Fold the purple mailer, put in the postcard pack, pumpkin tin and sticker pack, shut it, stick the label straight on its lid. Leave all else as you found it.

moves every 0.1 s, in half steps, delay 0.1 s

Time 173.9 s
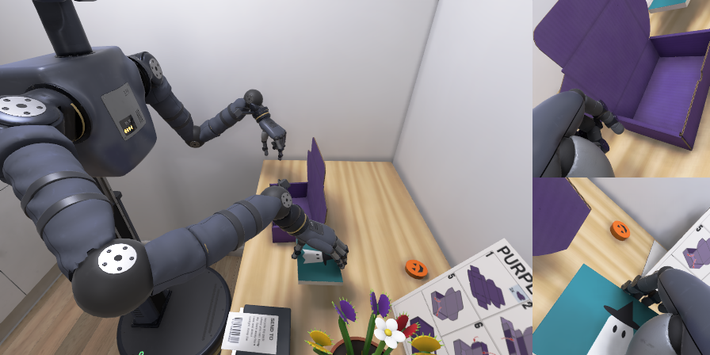C535 R525639357501600500600499494096t515487623i521605625m504604626r488604622l472599605e448573298 L502625463499600491425505566034t515487625i515419625m507457574r490460566l478461559e419618497

R431490577499494503500
R437496579500494500500
R440502581500494500500
R442504585501494502500e522522539
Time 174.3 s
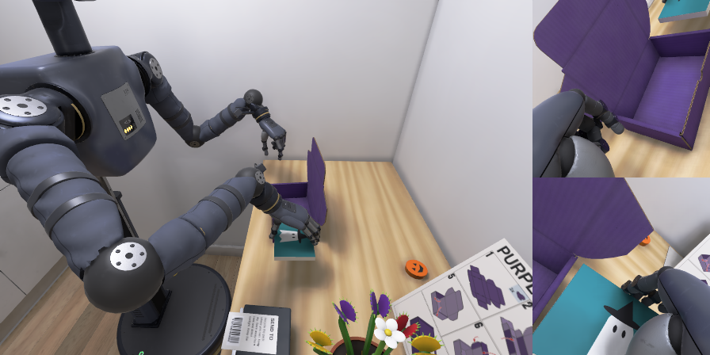C535 R511637373501600500600499498096t515488623i521605625m504604626r488604622l472599605e449575301 L502625463499600491425505566034t515487625i515419625m507457574r490460566l478461559e419618497

R455504586501494502500e528518549
R475504586e533520560
R500506588500498500500e537518573
R522506589500498500500
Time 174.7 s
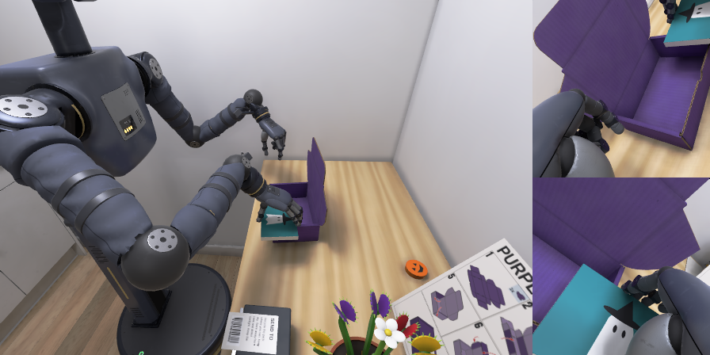C535 R503638391500600500600500501096t515487623i521605625m504604626r488604622l472599605e454580311 L501625463499600491425505566034t515487625i515419625m507457574r490460566l478461559e419618497

R538502590
R545504592
R549504590e531500598
R546504584e525494592
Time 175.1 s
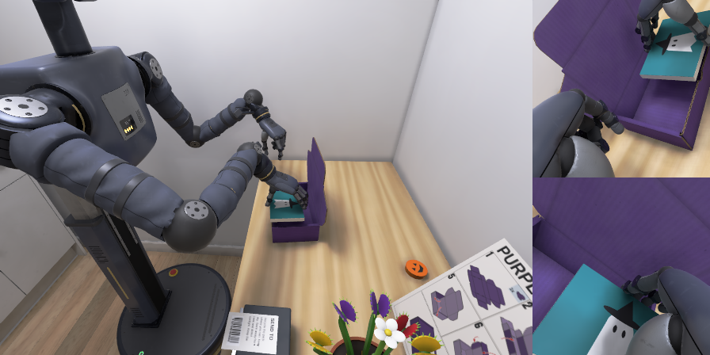C535 R511639411500600500600500502096t515487623i521605625m504604626r488604622l472599605e462583330 L502625463499600491425505566034t515487625i515419625m507457574r490460566l478461559e419618497

R530500552
R510498517
R501498497
hold
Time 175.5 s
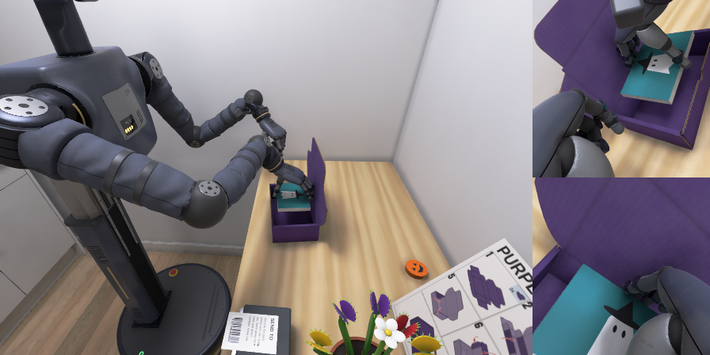C535 R517640420500600500600500502096t515487623i521605625m504604626r488604622l472599605e465582343 L502625463499600491425505566034t515487625i515419625m507457574r490460566l478461559e419618497

hold
Rt499519504i499492502r501496501
hold
L499500503
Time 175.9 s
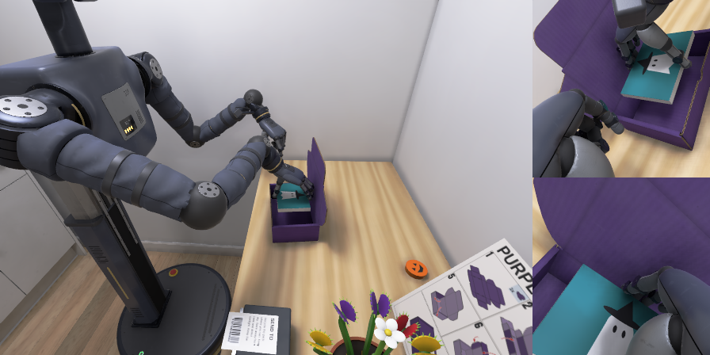C535 R517640420500600500600500502096t515487623i521604625m504603626r488603622l472599605e465582342 L502625463499600491425505566034t515487625i515419625m507457574r490460566l478461559e419618497

hold
L500498500
hold
L500500500
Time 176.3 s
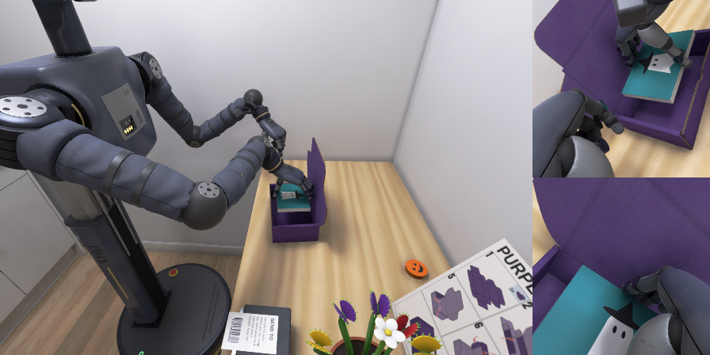C535 R516640420500600500600500502096t514487623i521604625m504603626r488603622l472599605e465582342 L502625463499600491425505566034t515487625i515419625m507457574r490460566l478461559e419618497

R500510500
R500532500
R500552500
R500562500
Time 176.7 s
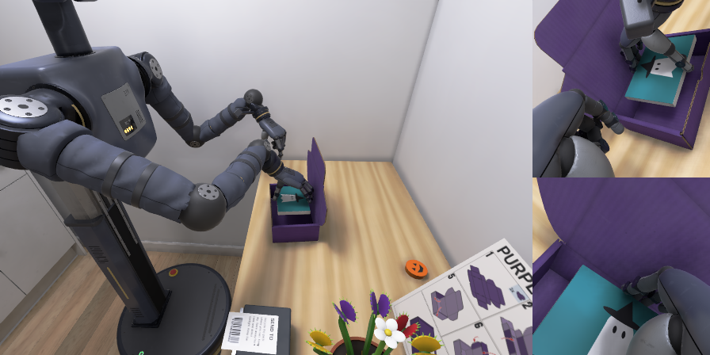C535 R517644420500600500600500502096t514487623i521604625m504603626r488603622l472599605e464584343 L502625463499600491425505566034t515487625i515419625m507457574r490460566l478461559e419618497

R500566500
R500564500e487522515
R500552500
R500538500t501520504i499494502r500497501
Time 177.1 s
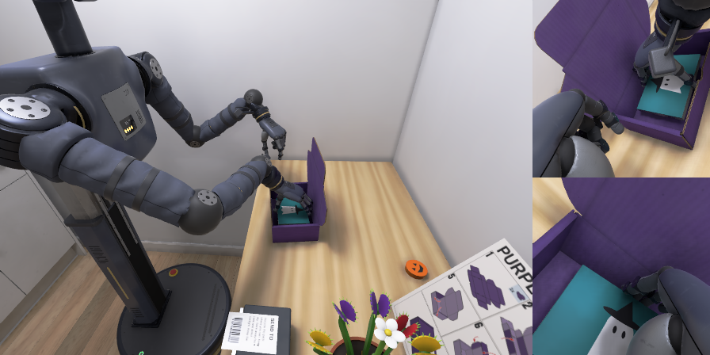C535 R517658420500600500600500502096t514487623i521604625m504603626r488603622l472599605e461589346 L502625463499600491425505566034t515487625i515419625m507457574r490460566l478461559e419618497

R497524499t500510503i499497501m500497500r500499500
R499510498t500501500i500501500m500501500r500500499
Rt499498499i500501500m500501500r500501500l500502499
Rt499498499i500503499m500503500r500502500l500503498
